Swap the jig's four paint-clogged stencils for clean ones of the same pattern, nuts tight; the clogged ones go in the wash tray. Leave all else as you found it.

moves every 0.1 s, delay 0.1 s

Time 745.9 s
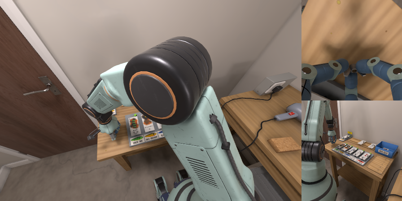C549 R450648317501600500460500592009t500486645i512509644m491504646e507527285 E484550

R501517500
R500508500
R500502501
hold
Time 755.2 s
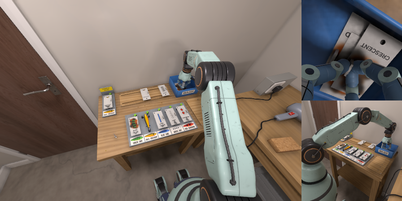C549 R562651414502600500403502476000t500489646i506504646m494504645e554561331 E484550

R500503500
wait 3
R500502500t500507497i492495495m508495495
Rt500501500i499499500m501499500
Rt500498500i502501500m498501500
R500500500t500496500i503502500m497502500
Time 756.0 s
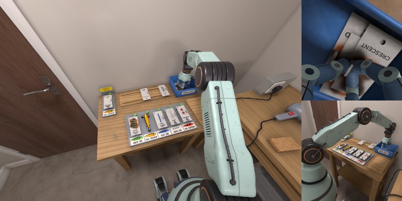C549 R562651414502600500403502476002t500488646i506504646m494504646e554562332 E484550

R500493500t500494500i508504500m493503500
R500483500t500493500m493503501
R500470500t500497500i506503501m494503501
R499459500t500501500
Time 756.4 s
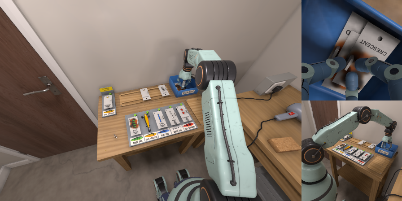C549 R562646414502600500403502476016t500481646i513507646m488507646e554560331 E484550

R490455498t500502500
R478459496500499500500
R461474492
R448491489m499500500
